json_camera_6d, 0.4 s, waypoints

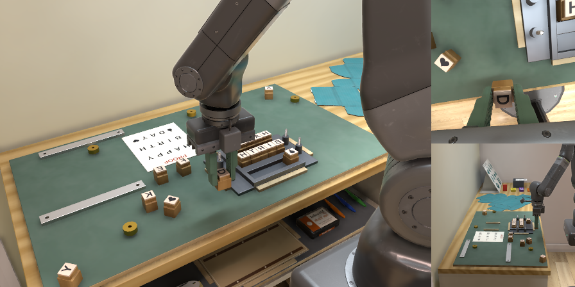R 12 59 731, 3 85 53, 90 -25 36, 26. Base. Camera 528, -3 -85 -52
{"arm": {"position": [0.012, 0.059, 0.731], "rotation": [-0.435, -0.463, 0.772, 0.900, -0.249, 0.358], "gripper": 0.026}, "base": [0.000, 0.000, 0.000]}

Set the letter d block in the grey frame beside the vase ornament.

{"arm": {"position": [0.067, 0.019, 0.771], "rotation": [0.210, -0.521, 0.827, 0.977, 0.084, -0.195], "gripper": 0.000}, "base": [0.000, 0.000, 0.000]}
